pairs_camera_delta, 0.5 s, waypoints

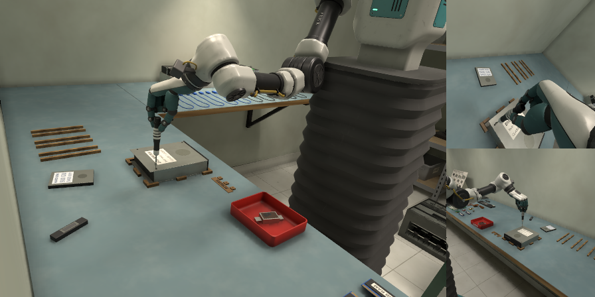R -152 -58 770, -23 88 43, -84 -40 37, 2, tips 22 37 124, 18 63 126, 6 45 63, -10 43 56, -21 38 54. Base. Camera 1226, 9 -91 -40

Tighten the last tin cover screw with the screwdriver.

position x=+0 y=+1 z=-4 rotation rx=-2.1 ry=+27.2 rz=+11.9 grip=-2 thumb thumb_x=+0 thumb_y=+21 thumb_z=-9 index index_x=+2 index_y=-23 index_z=-9 middle middle_x=+0 middle_y=-1 middle_z=+1 ring ring_x=+0 ring_y=+0 ring_z=+0 little little_x=+1 little_y=+0 little_z=+0 | base forward=+0 left=+0 turn_left=+0.0
